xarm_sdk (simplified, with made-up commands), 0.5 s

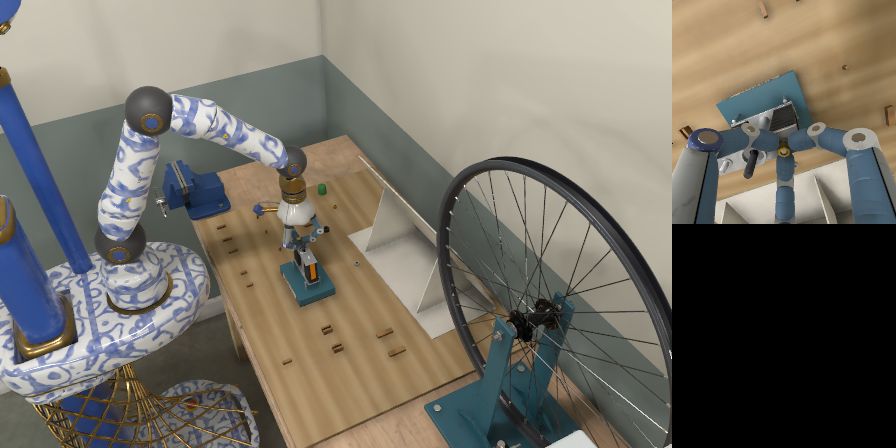R 461 -62 130, -1 0 -100, 80 61 0, 12, tips 0 -14 132, 12 6 132, -12 8 132. Base. Camera 127 -1099 1140, 29 69 -66, 90 -42 -4
arm.set_servo_cartesian([461.3, -62.4, 129.8, -179.8, -0.3, 127.3])
arm.set_gripper_position(73)
arm.move_thumb(0.0, -14.3, 132.1)
arm.move_index(12.3, 6.3, 132.2)
arm.move_middle(-11.6, 8.4, 132.1)
base.move(0.0, 0.0, 0.0)

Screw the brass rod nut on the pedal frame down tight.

arm.set_servo_cartesian([461.3, -62.4, 129.6, -179.7, -0.2, 154.3])
arm.set_gripper_position(82)
arm.move_thumb(0.0, -14.4, 132.0)
arm.move_index(12.3, 5.9, 132.2)
arm.move_middle(-12.2, 9.0, 132.2)
base.move(0.0, 0.1, 0.0)
